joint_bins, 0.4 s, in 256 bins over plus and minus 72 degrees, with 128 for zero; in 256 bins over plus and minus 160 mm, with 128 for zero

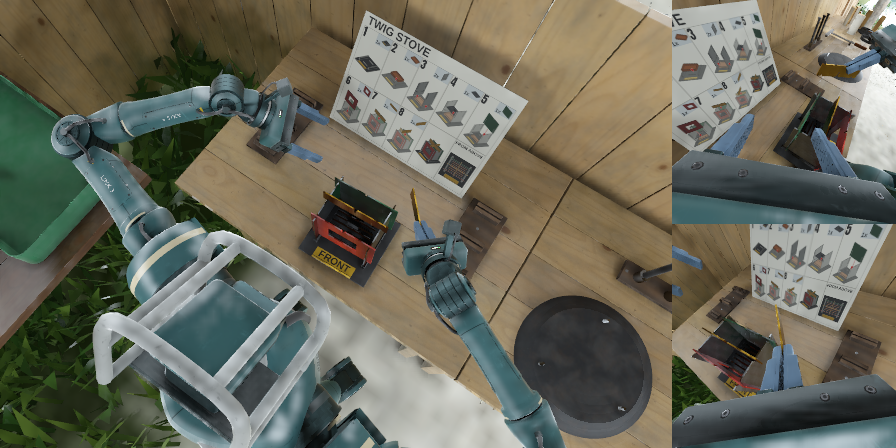R joints 98 45 -89 123 -105 48 31, 452 -13 232, 44 63 -64, 83 -56 1, 2. L joints 91 93 -79 125 -63 48 -24, 423 267 253, 53 -63 -57, -77 -64 0, 80. Torso joints 357. Base. Camera 131 -109 1122, 21 23 -95, 75 -66 1

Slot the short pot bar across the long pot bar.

134 99 130 136 98 165 194 0 128 128 128 128 128 128 128 186 128 128 128 128
